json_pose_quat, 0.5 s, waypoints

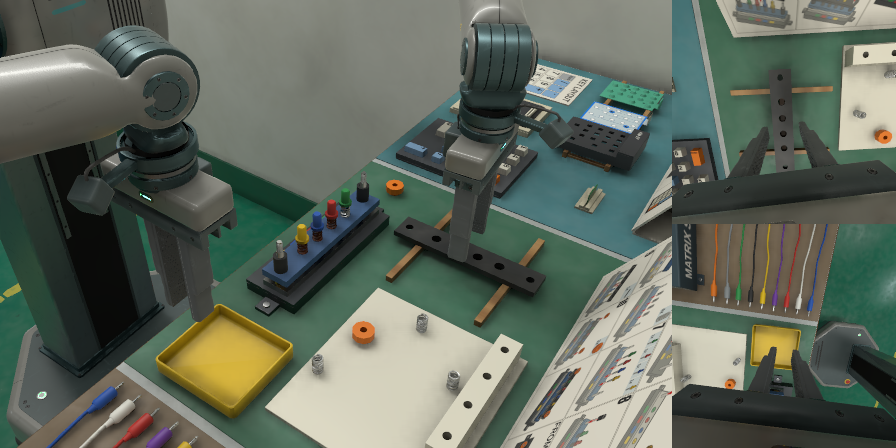R 498 -241 112, 0 0 -100, -100 4 0, 28. L 675 96 46, 0 0 -100, 5 -100 0, 56. Base. Camera 904 -568 622, -43 65 -63, 83 56 0
{"right": {"position": [0.498, -0.241, 0.112], "rotation": [0.001, -0.692, 0.722, 0.001], "gripper": 0.028}, "left": {"position": [0.675, 0.096, 0.046], "rotation": [0.002, 1.000, 0.026, -0.001], "gripper": 0.056}, "base": [0.000, 0.000, 0.000]}

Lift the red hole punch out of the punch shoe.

{"left": {"position": [0.633, 0.075, 0.112], "rotation": [0.000, 0.954, 0.300, 0.001]}}
